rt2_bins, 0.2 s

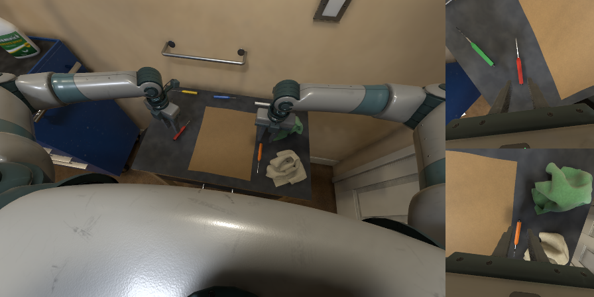R 471 -120 844, 0 0 -100, -5 -100 0, 36. L 464 290 839, 0 1 -100, -36 -93 0, 40. Base. Camera 115 10 1471, 41 6 -91, 15 -99 0

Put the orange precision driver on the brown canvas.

0 125 127 116 128 128 128 183 126 128 117 126 128 126 175 128 128 128
